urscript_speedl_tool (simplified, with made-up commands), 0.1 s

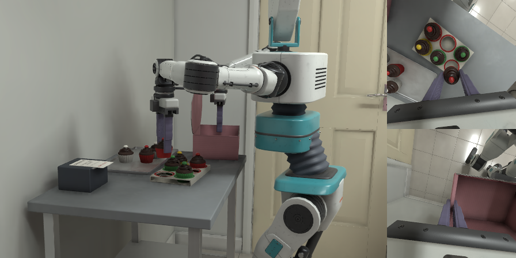R 121 338 1990, -1 100 0, -12 0 -99, 9. L -93 307 1437, -1 100 0, 43 1 -90, 48. Base. Camera 418, 0 17 99, 100 -1 0

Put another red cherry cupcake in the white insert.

right: speedl(in_tool([0.000, 0.000, 0.000, 0.00, 0.00, 0.00]), a=5)
right: rq_move(243)
left: speedl(in_tool([-0.001, 0.000, 0.090, 0.00, 0.00, 0.00]), a=5)
left: rq_move(162)
set_base([0.000, 0.000, 0.00])
